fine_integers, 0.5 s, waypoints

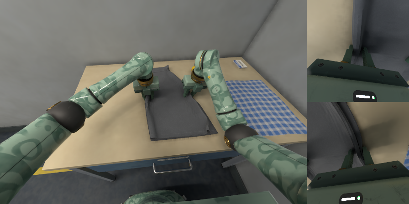R 569 -230 815, 10 7 -99, 0 -100 -7, 29. L 572 -21 815, 9 -7 -99, 0 -100 7, 29. Base. Head -6 52. Camera 183 -7 1267, 62 -6 -78, -10 -100 0
56918,-23009,81546,-30710,-6,-1566,2897,57241,-2104,81534,30652,113,1346,2853,0,0,0,-997,9022

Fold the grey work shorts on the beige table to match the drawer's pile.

56988,-22461,81198,-30811,1,-1444,1883,57256,-2641,81189,30725,65,1283,1813,5,68,-9,-1065,8959
